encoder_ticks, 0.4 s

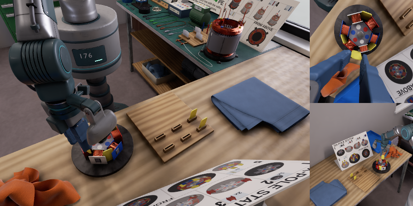R joints 7 51 84 6 41 38, 680 -61 921, 8 6 -100, 76 65 10, 29. Torso joints 257. Camera 994 8 1358, -65 26 -71, 34 94 3
2126,2627,3008,2118,2512,2481,29,257

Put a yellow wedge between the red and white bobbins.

2125,2629,3012,2115,2502,2478,23,257
